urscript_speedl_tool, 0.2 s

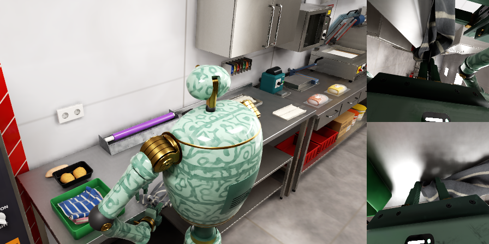R -184 1085 1179, 0 100 0, 74 0 68, 38. L -84 1087 1114, 37 8 93, 4 -100 8, 4. Base. Camera 1105, 1 48 88, 100 -3 0

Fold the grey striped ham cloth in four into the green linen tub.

speedl(in_tool([-0.002, 0.004, 0.008, 0.00, 0.00, 0.00]), a=5) # right
rq_move(167) # right
speedl(in_tool([0.000, 0.000, 0.000, 0.00, 0.00, 0.00]), a=5) # left
rq_move(241) # left
set_base([0.000, 0.000, 0.00])
